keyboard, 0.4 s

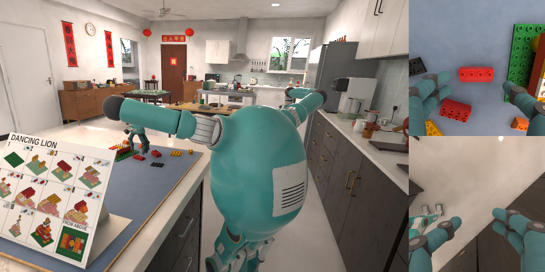R 607 382 1502, 1 100 -1, 88 -1 47, 45, tips 0 -32 146, 12 30 146, -12 31 147. L -340 436 1071, 0 100 0, -86 0 52, 76, tips 0 47 146, 12 -46 147, -12 -46 147. Base. Camera 502, 1 31 95, 100 -4 0

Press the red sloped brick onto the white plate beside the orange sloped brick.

R> x1 L> d1 f20 s1 q2
